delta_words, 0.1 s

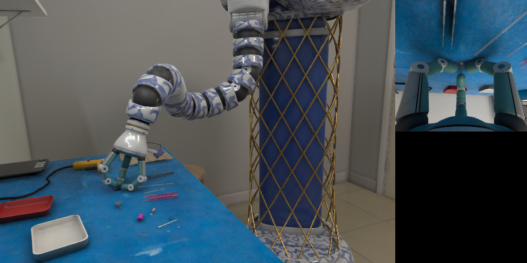R -216 285 703, -33 90 -28, 23 -21 -95, 16, tips 0 -16 133, 14 8 132, -14 8 132. Camera 290, -1 20 98, 100 4 0

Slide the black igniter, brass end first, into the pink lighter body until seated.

R down 1 tipaway 0 close 2t500503500i498499500m502499500
